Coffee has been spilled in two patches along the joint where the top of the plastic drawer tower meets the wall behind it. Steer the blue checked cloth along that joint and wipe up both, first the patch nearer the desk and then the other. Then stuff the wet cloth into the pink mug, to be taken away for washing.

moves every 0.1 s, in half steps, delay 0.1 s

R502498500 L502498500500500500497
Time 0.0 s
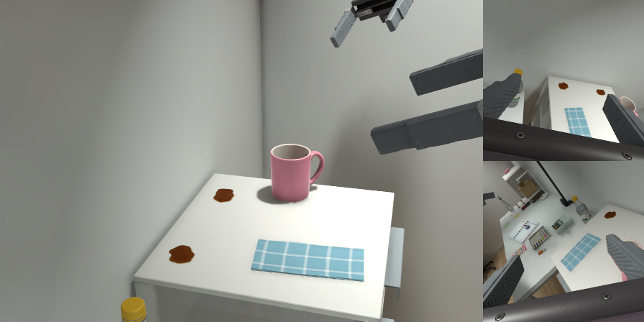C525 R555556502454538420428536559110e609477530 L537547370426543552550483585110e598457352

R502496500 L495502507498502498500
R502492502 L488510519495504495495
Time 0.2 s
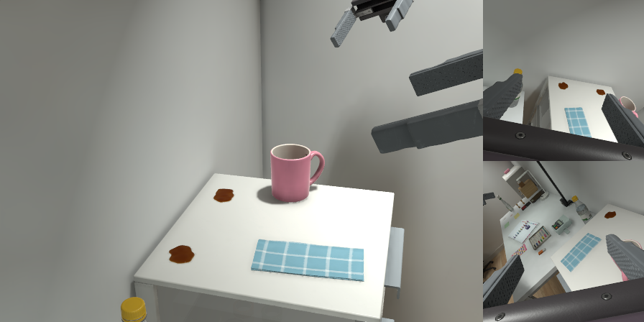C525 R555556502454538420428536559110e609476530 L537547370426543552550483585107e598457352

R502486502 L476520538492508490500
R500480500 L465526555488510484493
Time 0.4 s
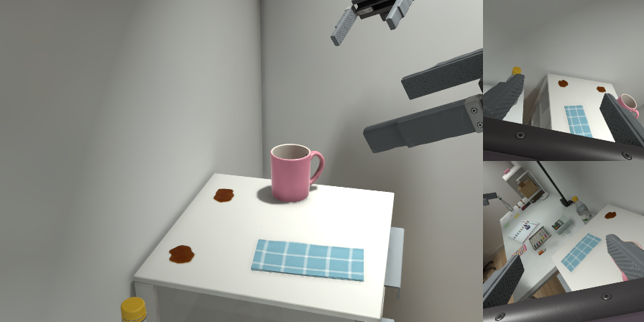C525 R555555502453538420428536559110e609476530 L535548373429546553552484584102e597457354

R500474500 L458530569484512481500
R500470502 L456532581479514480493
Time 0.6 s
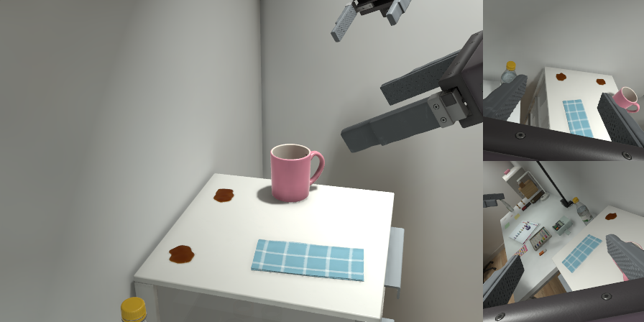C525 R555553502453539420428536559110e610475529 L531551379434553554554484582095e592456358

R502470502 L460528591478514482500
R504472501 L466522596478512484493
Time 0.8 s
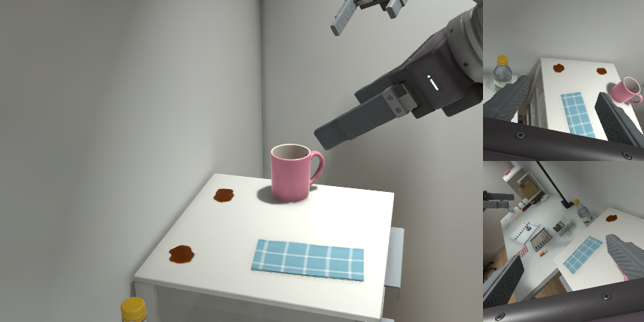C525 R555549502453539420428536560110e611471528 L524556391443564552559487580088e586454369

R504478499 L474518598481510486500
R504484499 L483512600481510490494
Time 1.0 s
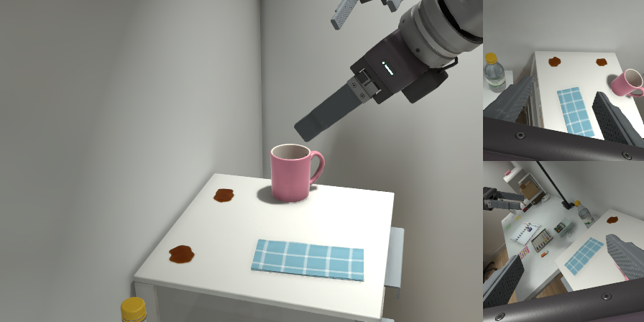C525 R555547502453539420428536559110e611470527 L522558399447569550561489579081e584454374

R502490500 L494506602480508492500
R502494500 L502502602482508494495
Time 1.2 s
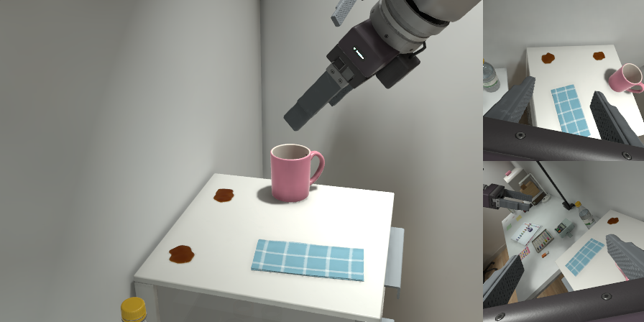C525 R555546502453539420428536559110e612469527 L520559409452574546563493577075e582453382

L509500596485506495500
L512498583487506497500
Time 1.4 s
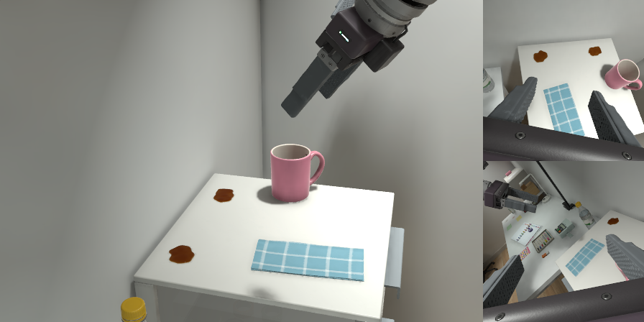C525 R555545503454538420428536559110e612469527 L520560420455578542565496576070e583451390

L512496563491504498500
L509496543496502499500
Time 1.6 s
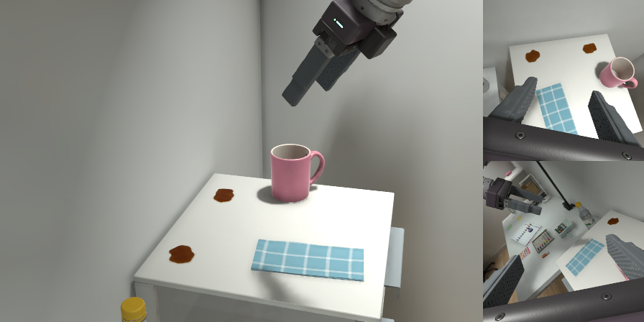C525 R555545503454538420428536559110e612469527 L522559430457581539566500575070e585450398

L505498523498502498500
L503498505500502500497
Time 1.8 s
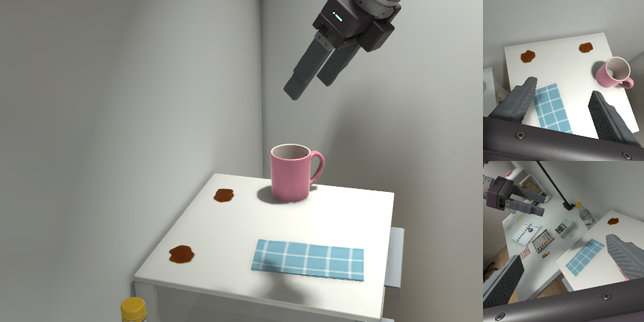C525 R555545503454538420428536559110e612469527 L522559434457582538567500575070e586450400

hold
L502498498500500500497
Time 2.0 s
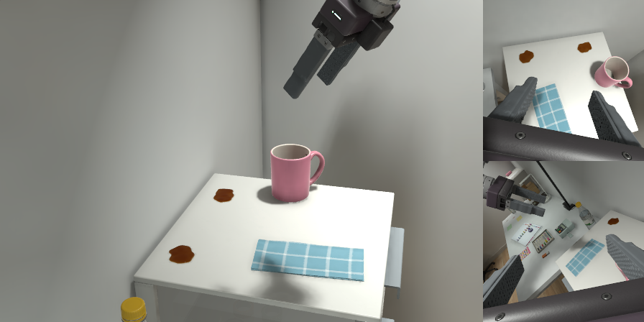C525 R555545503454538420428536559110e612469527 L522559433457582538567500574067e586450400

hold
hold
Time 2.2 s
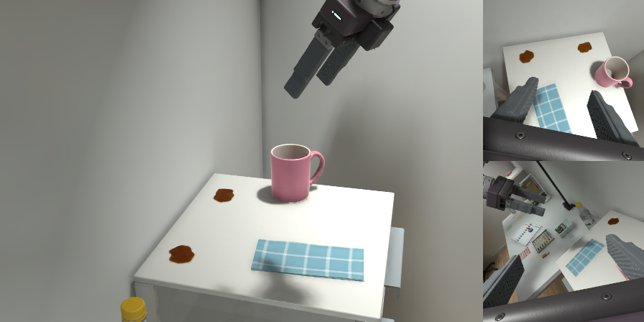C525 R555545503454538420428536559110e612469527 L522559434457582538567500574067e586450400

hold
hold
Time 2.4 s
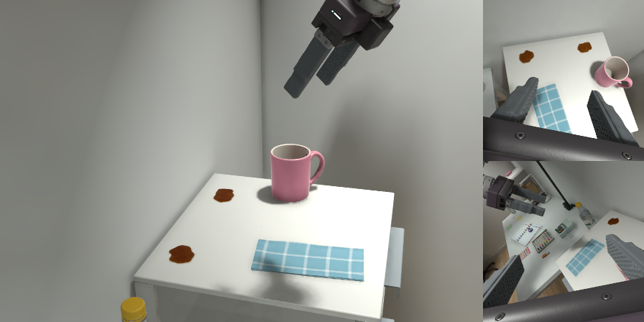C525 R555545503454538420428536559110e612469527 L522559434457582538567500574067e586450400

L503500495
R503496497 L503498495
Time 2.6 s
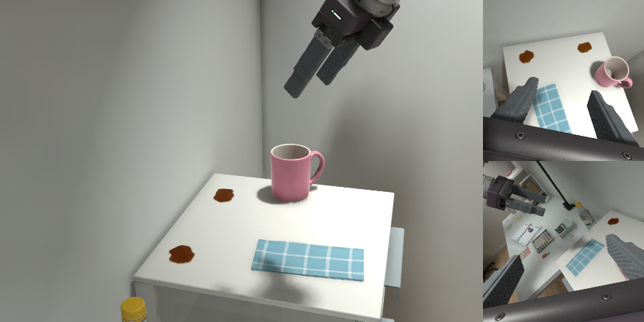C525 R555545503454538420428536559110e612469527 L522559434457582538567500574067e586450400

L503498495
R503498497 L503498497
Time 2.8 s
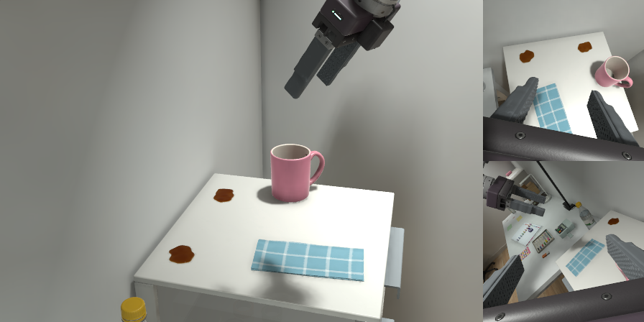C525 R555545503454538420428536559110e612469527 L522559433457582538567500574067e586450400

hold
hold
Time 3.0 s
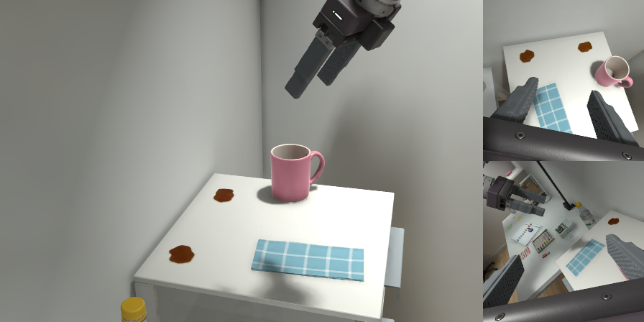C525 R555545502454538420428536559110e612469526 L522559433457582538567500574067e586450400

hold
R502504498e500506500 L502506498e500506500
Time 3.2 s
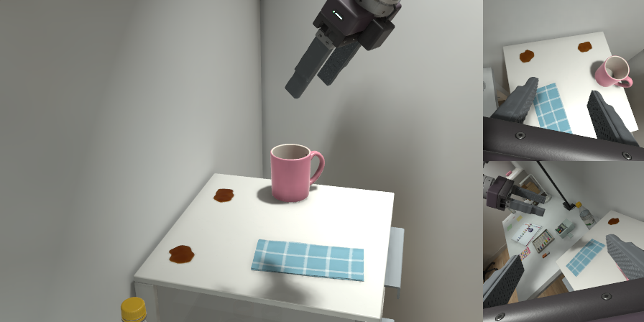C525 R555545502454538420428536559110e612469526 L522559433457582538567500574067e586450400

R502514498e500516500 L502516498e500518500
R502526498e500528500 L502526498e500528500
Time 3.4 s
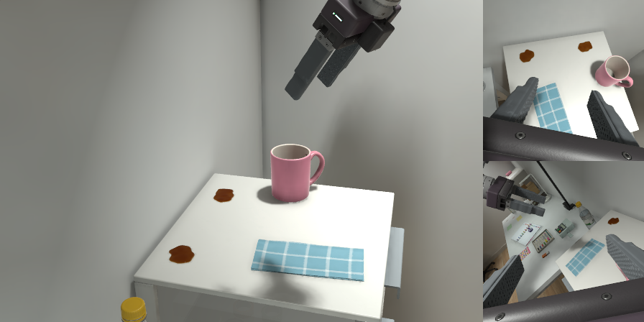C525 R555547502454538420428536559110e612471526 L522561433457582538567500574067e586452400

R502536498e500538500 L502534500e500536500
R502544500e498544502 L502544500e496544501
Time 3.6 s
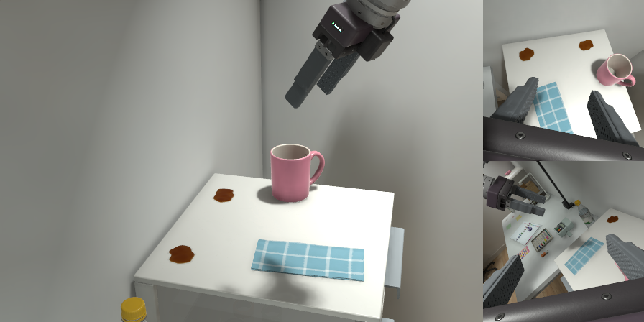C525 R555549502454538420428536559110e612472526 L522564433457582538567500574067e586453400

R502552500e497550505 L502554500e490548502
R502548498e498546502 L503550497e492546502
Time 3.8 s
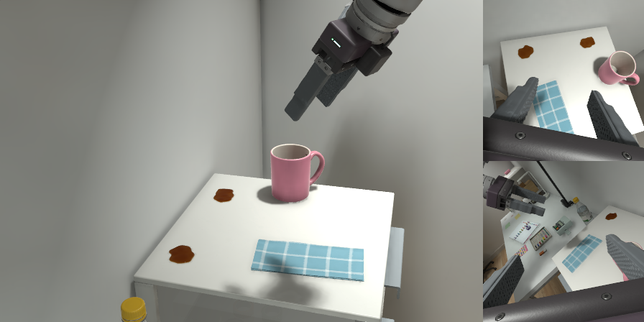C525 R555555502454538420428536559110e612477527 L522569433457582538567500574067e585458400

R502542498e500542500 L503542497e498542500
R503538497e500540500 L502538498e500540500
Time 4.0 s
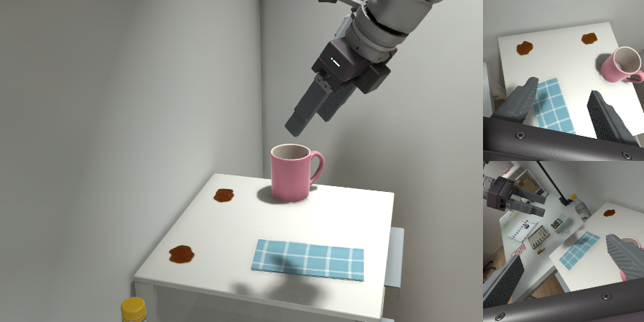C525 R555561502453538420428536559110e611484527 L522576433458582538567500574067e584465400

R503536497e502540500 L502536498e502540500
R504538499e500540500 L502538500e502542500
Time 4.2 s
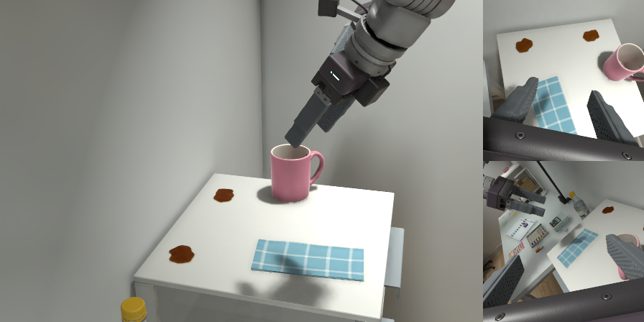C525 R555566502453538420428536559110e612489527 L522580433458582538567500574067e585470400

R502540500e500542500 L502540500e500542500
R502540500e500542500 L502540500e500542500
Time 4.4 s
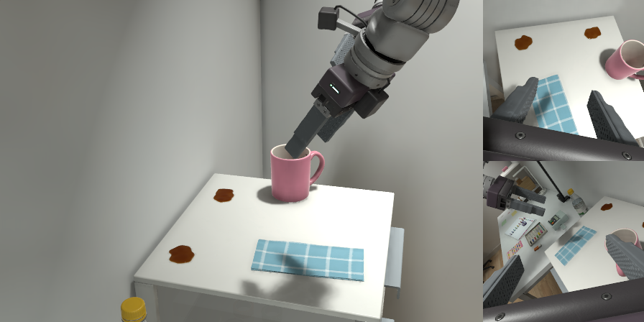C525 R555570502454538420428536559110e612493527 L522584433457582538567500574067e585474400

R502540498e500542500 L502540498e500542500
R502540498e500542500 L502540498e500542500
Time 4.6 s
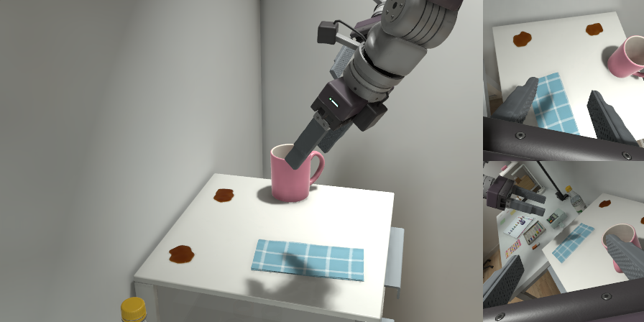C525 R555573502454538420428536559110e612496527 L522588433457582538567500574067e585477400

R502540498e500542500 L502540498e500542500
R502540498e500542500 L502540500e500542500
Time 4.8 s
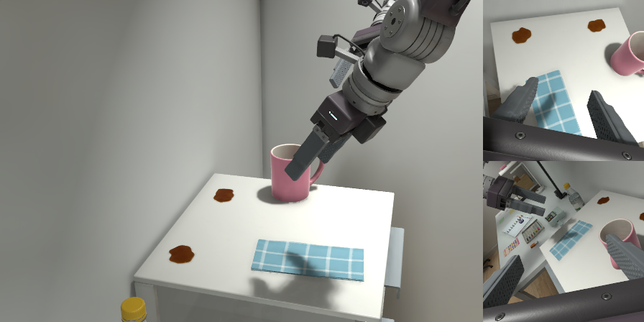C525 R555579502454538420428536559110e612502527 L522593433457582538567500574067e585483400

R502540498e500542500 L502542500e498542500
R502538500e500540500 L504540499e500542500
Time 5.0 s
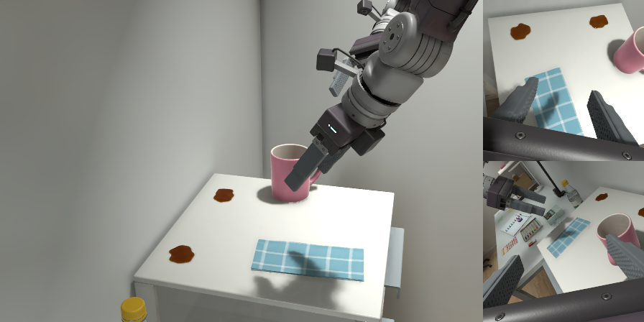C525 R555583502453538420428536559110e612505527 L522597433457582538567500574067e585486400

R502540500e500542500 L503540497e500542500
R502538498e500542500 L502538498e502542500
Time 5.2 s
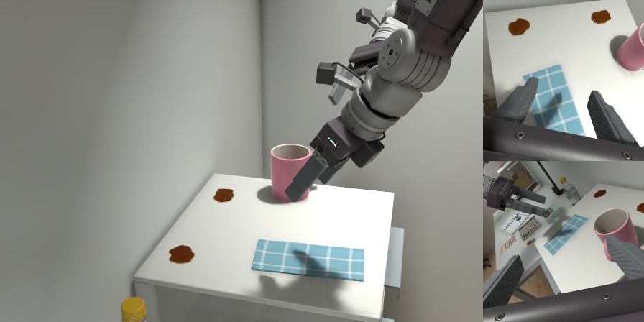C525 R555587502454538420428536559110e612509527 L522601433457582538567500574067e585490400

R502538498e500542500 L502538498e502542500
R502534498e502538498 L502534498e504540499
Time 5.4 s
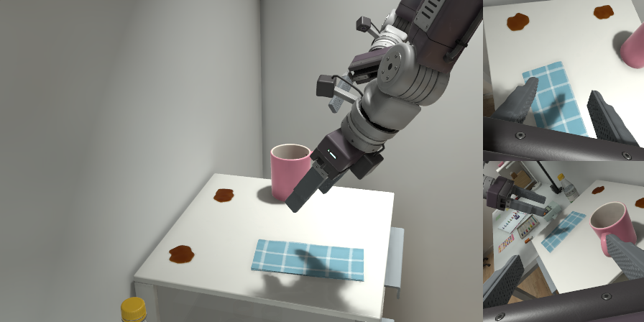C525 R555591502454538420428536559110e612514527 L522606433457582538567500574067e585495400

R502526500e503532495 L502526500e508534498
R502514500e503518497 L502514500e506520499
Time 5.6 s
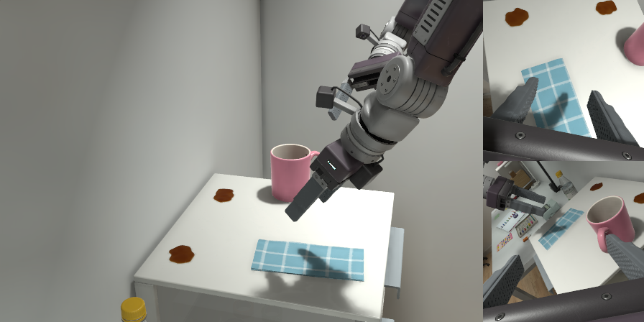C525 R555596502454538420428536559110e612519527 L522610433457582538567500574067e586500400

hold
hold
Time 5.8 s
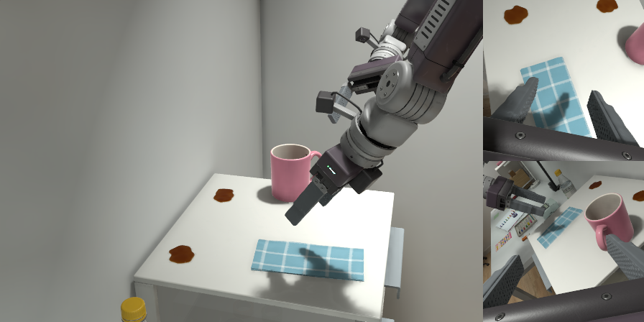C525 R555596502454538420428536559110e612520526 L523610433457582538567500574067e586501400

R502500498
hold
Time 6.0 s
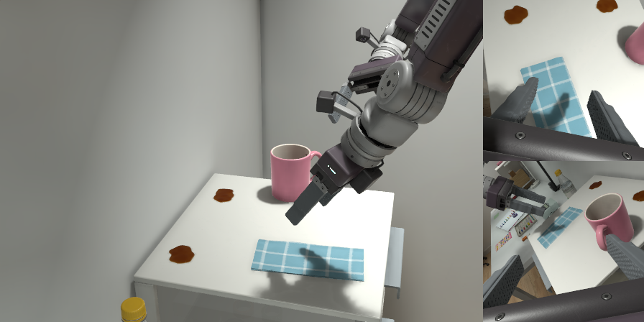C525 R555596502453538420428536559110e612520526 L523610433457582538567500574067e586501400

hold
L500512498
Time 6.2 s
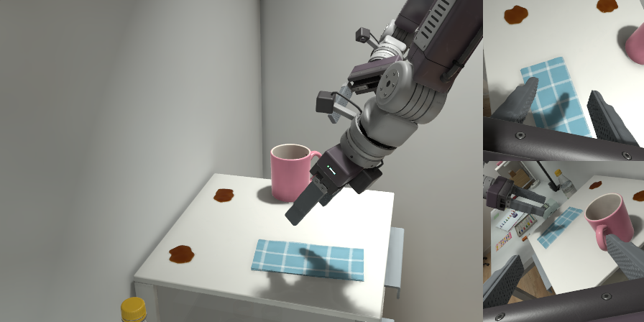C525 R555596502454538420428536559110e612520526 L522610433457582538567500574067e586501400

L500528498
L500546500
